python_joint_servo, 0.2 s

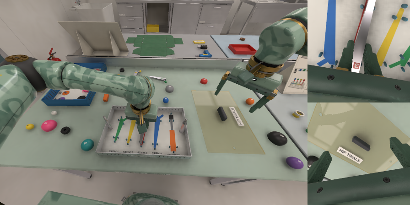R joints 127 49 -109 108 -107 102 -121, 495 -239 161, 0 0 -100, 57 82 0, 110. L joints 100 30 -99 119 113 -99 122, 415 87 33, 0 0 -100, -3 100 0, 19. Torso joints 228. Base. Camera 192 11 457, 64 9 -76, 14 -99 0
right.servo_j([2.223, 0.858, -1.909, 1.892, -1.874, 1.785, -2.111])
right.gripper.move(0.110)
left.servo_j([1.739, 0.522, -1.723, 2.077, 1.964, -1.725, 2.127])
left.gripper.move(0.019)
torso.move(0.228)
base.move(0.000, 0.000, 0.000)

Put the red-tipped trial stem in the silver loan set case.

left.servo_j([1.716, 0.520, -1.730, 2.069, 1.933, -1.714, 2.120])
left.gripper.move(0.000)
